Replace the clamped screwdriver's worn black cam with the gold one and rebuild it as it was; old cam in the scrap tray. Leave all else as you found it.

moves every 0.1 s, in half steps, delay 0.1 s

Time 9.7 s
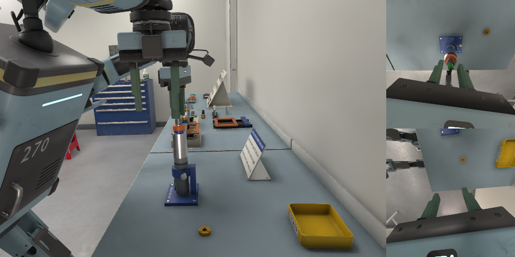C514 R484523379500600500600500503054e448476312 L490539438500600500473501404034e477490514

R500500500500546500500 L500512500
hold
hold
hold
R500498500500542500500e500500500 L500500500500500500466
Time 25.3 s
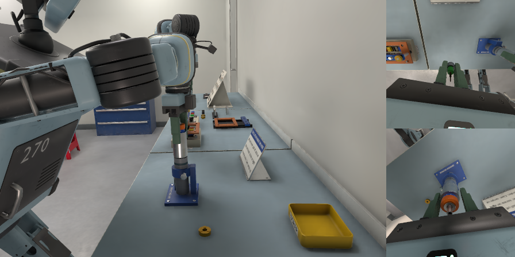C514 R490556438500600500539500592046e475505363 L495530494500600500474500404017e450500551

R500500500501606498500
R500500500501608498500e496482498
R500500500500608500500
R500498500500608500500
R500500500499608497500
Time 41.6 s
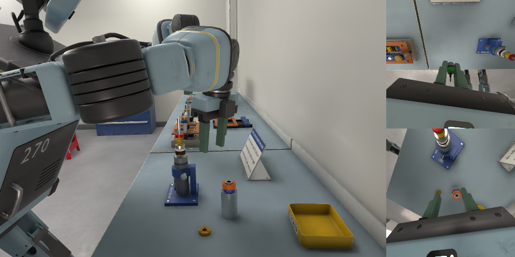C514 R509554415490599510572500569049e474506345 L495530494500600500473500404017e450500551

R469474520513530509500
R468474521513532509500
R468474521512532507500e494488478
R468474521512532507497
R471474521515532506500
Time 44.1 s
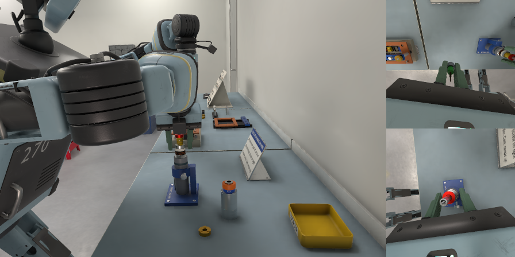C514 R489561439496589545600500508042e474512339 L495530494500600500474500404017e450500551

hold
R500500500500500500460
R500500500500500500460
R500500500500500500468
hold
R500496500
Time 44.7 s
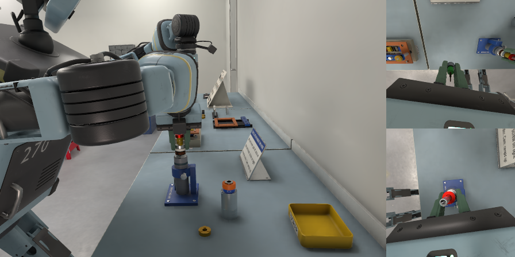C514 R490561439497589545600500508026e474512339 L495530494500600500473500404017e450500551

R500486500
R500472500
R500460500
R500446500
R500432500
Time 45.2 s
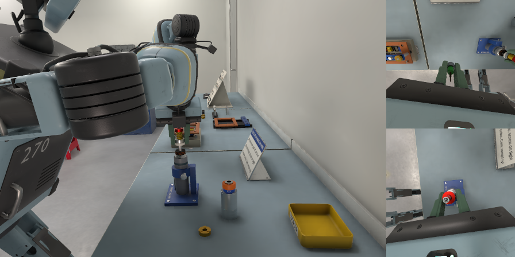C514 R490555439497589545600500508026e473509340 L495530494500600500473500404017e450500551

R500426500
R497426501
R497430496
R498440487
R496458473e489478478
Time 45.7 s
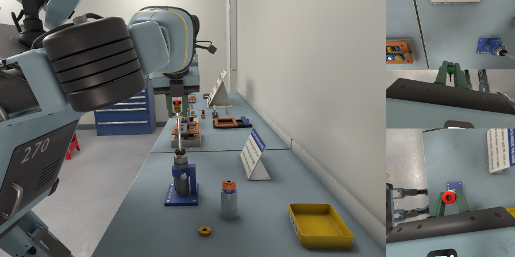C514 R489536438497589545600500508026e472500341 L495530494500600500473500404017e450500551

R494482456e487488461
R491510445
R490538442
R493562446
R494574456
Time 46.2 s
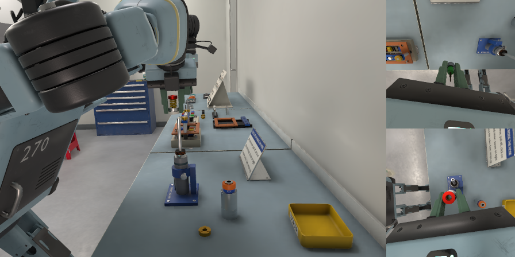C514 R487535427497589545600499508026e469500329 L495530494500600500473500404017e450499551

R495580463
R496584466
R496584469e487538466
R496586470
R497588476
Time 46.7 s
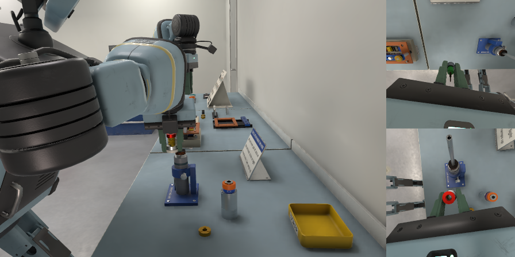C514 R486557416496589545600500508026e466512318 L495530494500600500473500404017e450499551

R497592480
R499592486
R500594491
R500586496e497540501
R499570497
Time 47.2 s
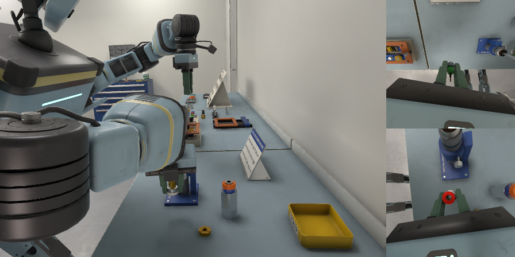C514 R485582411496589545600500508026e463526314 L495530494500600500474500404017e450499551

R500548500
R500530500
R500518500
R500514500
R500510500
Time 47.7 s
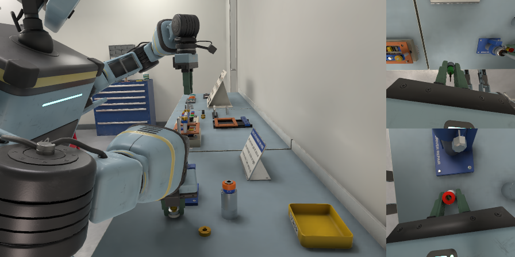C514 R485595411496589545600500508026e463532315 L495530494500600500474500404017e450499551

hold
hold
R500504500500500500514
hold
hold
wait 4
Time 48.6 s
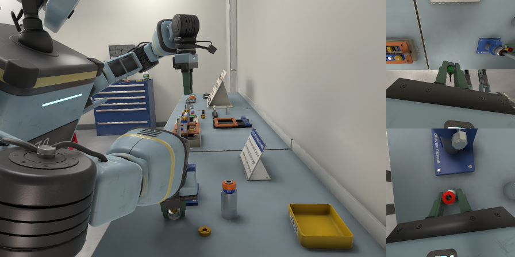C514 R485596411497589545600500508037e463532315 L495530494500600500473500404017e450499551

hold
R499492502
R499474502
R500444500
R500416500
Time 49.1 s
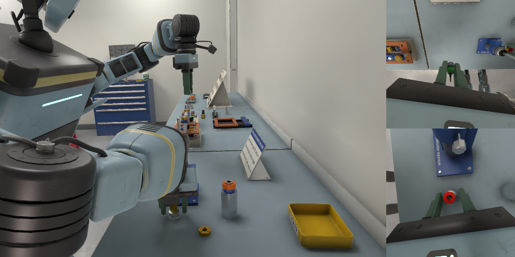C514 R485592411497589545600500508040e463531315 L495530494500600500474500404017e450499551

R501398510e509442505
R506398523e516440520
R513402539e520446534
R517410552e525452550
R519426567
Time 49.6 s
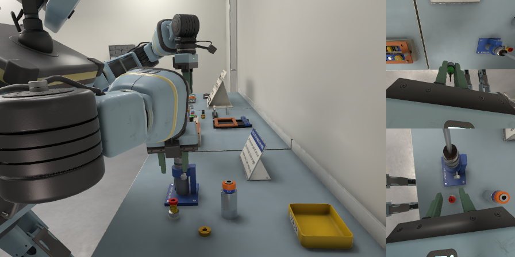C514 R487565417497589545600499508040e466518318 L495529494500600500474500404017e450499551

R515454578
R509482580
R501516569
R499536547
R498534524
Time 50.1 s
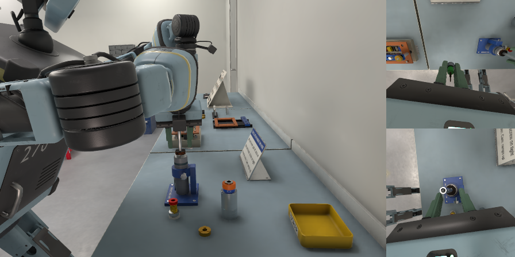C514 R490560437496589545600500508040e473512336 L495530494500600500474500404017e450499551

R498522508
hold
hold
hold
R502500501500500500460
hold
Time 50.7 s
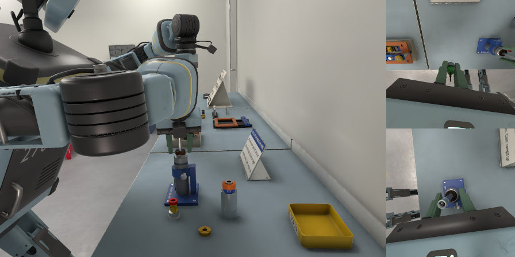C514 R489563439497589545600500508040e474515339 L495530494500600500473500404017e450499551

R500500500
hold
R500498500
R500488500
R500472500
